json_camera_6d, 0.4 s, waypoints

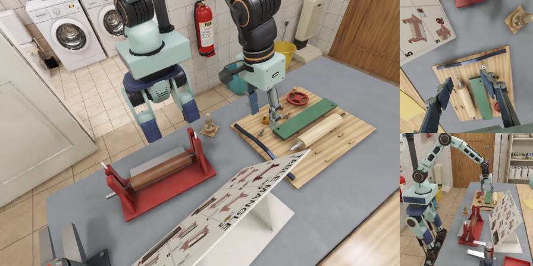R 180 -52 550, 29 63 72, -48 -55 68, 66. Base. Camera 1407, -11 -65 -75
{"arm": {"position": [0.180, -0.052, 0.550], "rotation": [-0.827, 0.543, -0.144, -0.481, -0.551, 0.681], "gripper": 0.066}, "base": [0.000, 0.000, 0.000]}

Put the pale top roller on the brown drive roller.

{"arm": {"position": [0.320, -0.063, 0.599], "rotation": [-0.841, 0.491, -0.229, -0.489, -0.506, 0.710], "gripper": 0.066}, "base": [0.000, 0.000, 0.000]}
